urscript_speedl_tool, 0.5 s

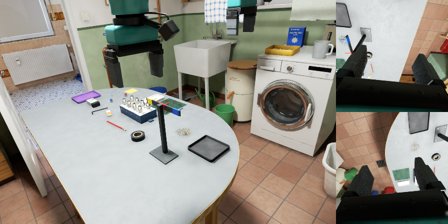R 240 98 775, 0 100 -2, -78 -1 -63, 80. L -78 131 452, -3 100 -1, -79 -3 -61, 88. Camera 512, -4 45 89, 100 9 0

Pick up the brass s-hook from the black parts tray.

speedl(in_tool([0.006, -0.018, 0.065, -0.26, 0.31, 0.25]), a=5) # right
rq_move(91) # right
speedl(in_tool([-0.031, -0.225, 0.053, -0.59, -0.05, 0.92]), a=5) # left
rq_move(39) # left
